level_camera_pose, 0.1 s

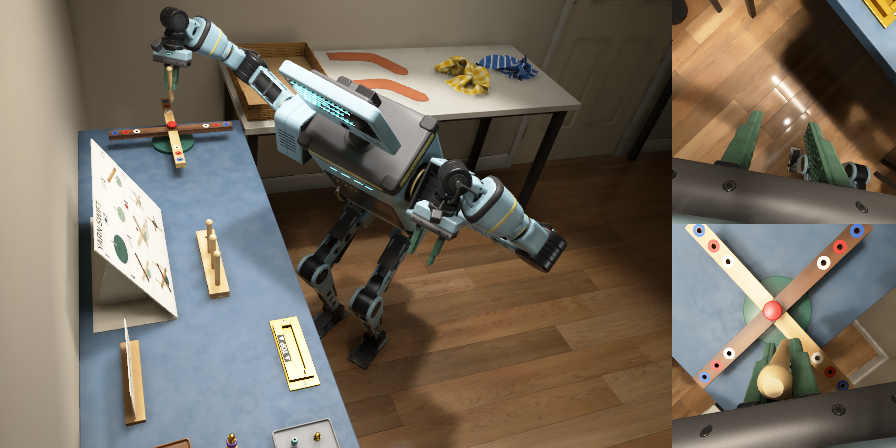R -430 958 1714, -6 96 -28, -98 0 19, 13. L 321 954 1014, -20 94 -28, -80 0 61, 44. Base. Camera 1147, 8 65 75, 99 -12 0
R393740678494596472402500519013 L580739504480594472420500561044 B500500500

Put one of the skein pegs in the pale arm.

R388744690494596472402499520000
